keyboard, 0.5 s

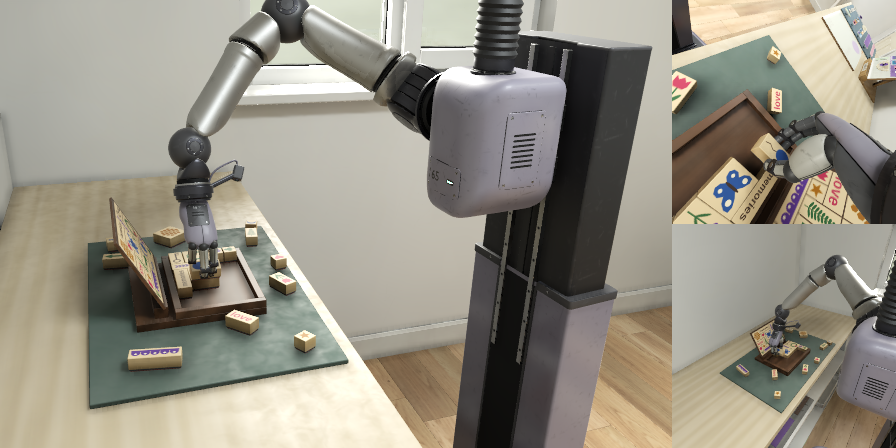R -211 490 1023, -10 96 27, 31 29 -91, 21, tips 12 21 105, 20 55 106, 5 55 106, -8 35 49. Base. Camera 580, 1 37 93, 100 -3 0

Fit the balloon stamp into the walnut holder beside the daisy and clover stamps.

> d14 f3 w99 i6 q1 j2 x15
